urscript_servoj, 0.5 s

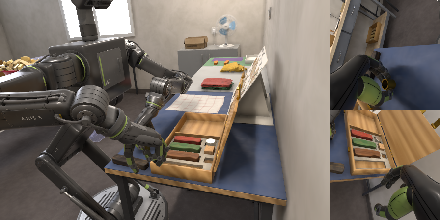R joints 89 90 -91 112 109 -56 -34, 394 -354 105, 0 1 -100, 64 77 1, 44, tips 15 17 124, 24 77 125, 6 76 125, -10 41 66, -22 39 59. L joints 57 10 -77 109 73 -68 -47, 283 -138 20, 24 -19 -95, 67 74 2, 20, tips 15 -28 124, 24 -64 125, 6 -63 125, -10 -40 66, -21 -39 60. Torso joints 335. Base. Camera 634 -781 446, -35 86 -37, 93 35 -9
servoj([1.5456, 1.5720, -1.5863, 1.9617, 1.9107, -0.9706, -0.5994]) # right
rq_move(138) # right
set_thumb([0.015, 0.017, 0.124]) # right
set_index([0.024, 0.077, 0.125]) # right
set_middle([0.006, 0.076, 0.125]) # right
set_ring([-0.010, 0.041, 0.066]) # right
set_little([-0.022, 0.039, 0.059]) # right
servoj([1.0001, 0.1721, -1.3525, 1.9103, 1.2692, -1.1794, -0.8274]) # left
rq_move(201) # left
set_thumb([0.015, -0.028, 0.124]) # left
set_index([0.024, -0.064, 0.125]) # left
set_middle([0.006, -0.063, 0.125]) # left
set_ring([-0.010, -0.040, 0.066]) # left
set_little([-0.021, -0.039, 0.060]) # left
set_torso([0.335])
set_base([0.000, 0.000, 0.0000])

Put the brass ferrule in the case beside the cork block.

set_thumb([0.015, 0.018, 0.124]) # right
set_index([0.024, 0.076, 0.125]) # right
set_little([-0.021, 0.039, 0.059]) # right
rq_move(253) # left
set_thumb([0.019, -0.059, 0.111]) # left
set_index([0.021, -0.048, 0.119]) # left
set_middle([0.005, -0.049, 0.118]) # left
set_ring([-0.010, -0.041, 0.063]) # left
set_little([-0.020, -0.039, 0.057]) # left
set_base([0.000, 0.000, -0.0001])
